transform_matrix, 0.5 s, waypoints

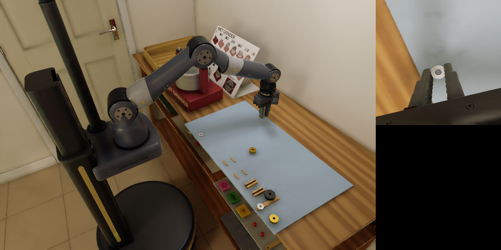R 674 -141 57, 0 0 -100, -100 3 0, 21. Base. Camera -44 -858 841, 31 70 -65, 89 -46 -7
matrix: -0.027 -1.000 0.003 0.674 -1.000 0.027 -0.003 -0.141 0.003 -0.003 -1.000 0.057; gripper: 0.021
base: 0.000 0.000 0.000

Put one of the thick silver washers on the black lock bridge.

matrix: -0.005 -1.000 0.001 0.633 -1.000 0.005 -0.004 0.025 0.004 -0.001 -1.000 0.159; gripper: 0.000
